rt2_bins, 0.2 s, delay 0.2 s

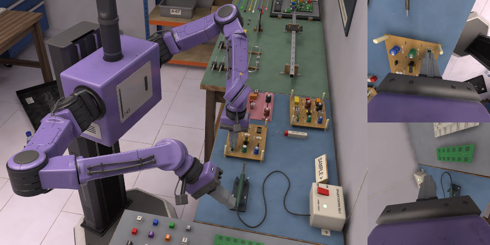R 593 -246 953, 74 21 -64, -62 -17 -77, 0. L 459 99 847, 0 0 -100, -96 -27 0, 1. Base. Camera 835 -920 1748, -39 70 -60, 87 49 -1

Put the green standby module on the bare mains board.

0 128 128 128 128 128 128 255 128 128 130 128 127 128 220 128 128 128
